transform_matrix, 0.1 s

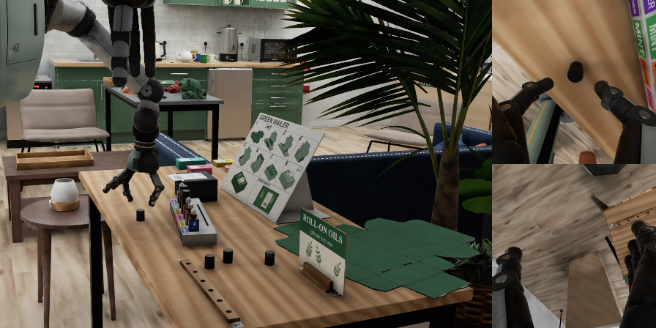R 366 -302 499, 0 0 -100, 0 100 0, 126, tips 0 -75 145, 23 74 147, 0 74 147, -23 74 147. L 282 536 66, -8 4 -100, 94 -34 -8, 50, tips 0 35 145, 23 -103 129, 0 -33 146, -23 -102 129. Base. Camera 487 -1164 566, 5 97 -22, 100 -5 3
right matrix: -1.000 0.000 -0.002 0.366 0.001 1.000 -0.002 -0.302 0.002 -0.002 -1.000 0.499; gripper: 0.126; thumb: 0.000 -0.075 0.145; index: 0.023 0.074 0.147; middle: 0.000 0.074 0.147; ring: -0.023 0.074 0.147
left matrix: 0.346 0.935 -0.076 0.282 0.938 -0.344 0.037 0.536 0.008 -0.084 -0.996 0.066; gripper: 0.050; thumb: 0.000 0.035 0.145; index: 0.023 -0.103 0.129; middle: 0.000 -0.033 0.146; ring: -0.023 -0.102 0.129
base: 0.000 0.000 0.000

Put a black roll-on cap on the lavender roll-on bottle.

right matrix: -1.000 0.000 -0.002 0.366 0.000 1.000 0.000 -0.302 0.002 0.000 -1.000 0.499
left matrix: 0.347 0.935 -0.076 0.281 0.938 -0.346 0.037 0.536 0.008 -0.084 -0.996 0.055; gripper: 0.042; thumb: 0.000 0.030 0.145; index: 0.023 -0.102 0.129; middle: 0.000 -0.028 0.146
